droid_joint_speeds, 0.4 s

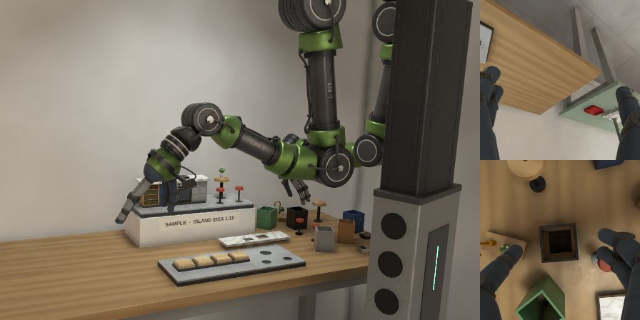R joints 3 1 89 -35 -58 -162, 501 -356 125, -14 -40 -91, -94 34 0, 86, tips 0 -52 146, 12 50 147, -12 50 147. L joints 66 -17 131 -6 -69 -138, 262 540 273, 40 7 -91, -17 98 0, 126, tips 0 75 145, 12 -74 147, -12 -74 147. Torso joints 837. Base. Camera -629 1223 580, 66 -73 -17, -73 -68 4

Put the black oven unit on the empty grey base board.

[0.01, 0.01, -0.01, 0.00, 0.01, 0.00, 0.31, 0.000, 0.000, 0.000, 0.000, 0.000, 0.000, 0.000, 0.000, 0.000, 0.00, 0.00, 0.00, 0.00, 0.00, 0.00, 0.00, 0.000, 0.000, 0.000, 0.000, 0.000, 0.000, 0.000, 0.000, 0.000, 0.000, 0.000, 0.000, 0.000]
